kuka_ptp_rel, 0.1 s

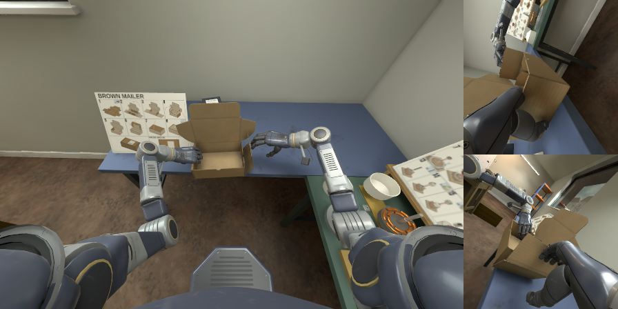R joints 43 40 -48 70 91 -76 -78, 542 -133 889, 17 44 -88, 21 85 47, 70, tips 15 5 125, 21 89 125, 4 91 125, -12 91 121, -28 92 108. L joints 6 26 16 70 46 -90 -122, 548 178 801, 49 -17 -85, 9 99 -14, 4, tips 16 -37 124, 21 -56 124, 3 -55 126, -12 -55 121, -27 -57 108. Torso joints 580. Base. Head 0 53. Camera 103 -2 1433, 61 0 -79, 0 -100 0

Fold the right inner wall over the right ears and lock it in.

R: PTP_REL {A1 -2.29, A2 0.97, A3 -0.19, A4 -0.56, A5 -0.08, A6 0.25, A7 -0.64}
R: GRIP(39.2)
R: SET_thumb({thumb_x 0.5, thumb_y 7.4, thumb_z -1.1})
R: SET_index({index_x -0.1, index_y -4.9, index_z -0.1})
R: SET_middle({middle_x 0.0, middle_y -3.7, middle_z 0.0})
L: GRIP(0.0)
